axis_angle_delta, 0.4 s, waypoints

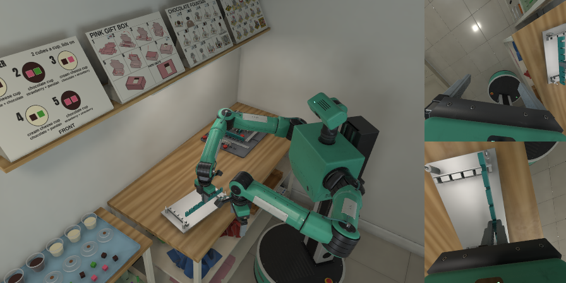R 640 -69 103, -1 -1 -100, -50 87 0, 7. L 587 275 319, 0 0 -100, 0 -100 0, 110. Base. Camera 917 1061 1329, -21 -78 -59, -97 25 2

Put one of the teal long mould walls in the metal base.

right position: 0.2 0.4 -3.0; rotation: -0.11 0.38 0.92 0.6; gripper: 0.0
left position: 0.0 0.1 0.0; rotation: 0.56 -0.83 0.01 0.1
base: 0.0 0.0 0.0
